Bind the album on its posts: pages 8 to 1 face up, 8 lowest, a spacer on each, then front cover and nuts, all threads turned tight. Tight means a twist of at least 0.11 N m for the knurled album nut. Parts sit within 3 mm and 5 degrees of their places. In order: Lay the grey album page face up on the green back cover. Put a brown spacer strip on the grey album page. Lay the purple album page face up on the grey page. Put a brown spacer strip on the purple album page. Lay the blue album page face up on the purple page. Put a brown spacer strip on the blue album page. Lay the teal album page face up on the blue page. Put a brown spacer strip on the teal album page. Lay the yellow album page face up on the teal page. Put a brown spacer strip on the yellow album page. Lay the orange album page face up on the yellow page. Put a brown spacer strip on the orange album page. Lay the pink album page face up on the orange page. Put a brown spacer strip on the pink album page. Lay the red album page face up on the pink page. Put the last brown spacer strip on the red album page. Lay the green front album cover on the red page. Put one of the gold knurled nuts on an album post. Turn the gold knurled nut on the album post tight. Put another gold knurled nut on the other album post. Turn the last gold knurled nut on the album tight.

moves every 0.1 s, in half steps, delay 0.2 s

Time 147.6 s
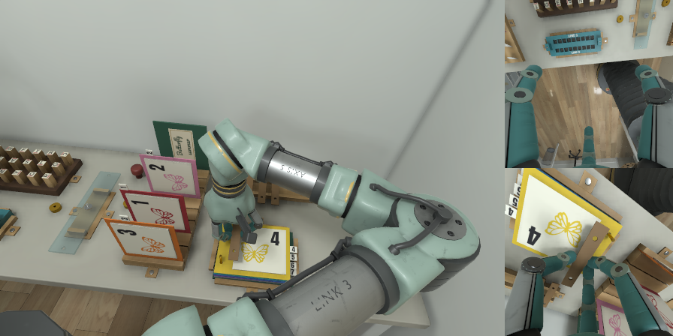C545 R495631330500600501400500508012t500470646i506502647m494502647e555572293 L349566322500600500594500533142t500582647i571459647m429459647e312524264

hold
hold
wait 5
R492498498
R484498499500502500500
R474498499500504500500
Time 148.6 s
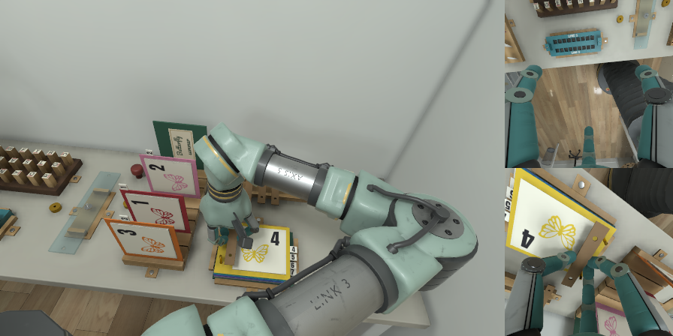C545 R494631329500600500400500508012t500470646i506502647m494502647e555572294 L349566321500600500594500533142t500582647i571459647m429459647e312524264

R470500501
R474502501
R484506499
R492508498
R498510498
